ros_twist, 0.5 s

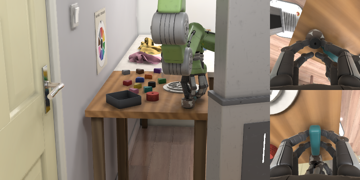R 482 -27 21, -17 11 -98, -55 -84 0, 20, tips 18 -17 146, 18 19 146, -18 19 145, -18 -18 145. L 387 19 53, -1 0 -100, 99 16 -1, 23, tips 18 20 146, 18 -19 146, -18 -10 143, -18 8 143. Base. Camera -1298 652 591, 94 -22 -28, -23 -97 -2

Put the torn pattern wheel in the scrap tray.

right_twist: {linear: {x: 0.000, y: 0.000, z: 0.000}, angular: {x: 0.00, y: 0.00, z: 0.00}}
right_gripper: {position: 0.006}
right_thumb: {thumb_x: 0.000, thumb_y: 0.000, thumb_z: 0.000}
right_index: {index_x: 0.000, index_y: 0.000, index_z: 0.000}
right_middle: {middle_x: 0.000, middle_y: 0.000, middle_z: 0.000}
right_ring: {ring_x: 0.000, ring_y: 0.000, ring_z: 0.000}
left_twist: {linear: {x: 0.026, y: 0.023, z: 0.001}, angular: {x: 0.01, y: 0.01, z: 2.09}}
left_gripper: {position: 0.009}
left_thumb: {thumb_x: 0.001, thumb_y: 0.011, thumb_z: 0.004}
left_index: {index_x: 0.000, index_y: -0.018, index_z: 0.006}
left_middle: {middle_x: 0.000, middle_y: -0.017, middle_z: 0.006}
left_ring: {ring_x: 0.000, ring_y: 0.017, ring_z: 0.004}
cmd_vel: {linear: {x: 0.000, y: 0.000}, angular: {z: 0.000}}
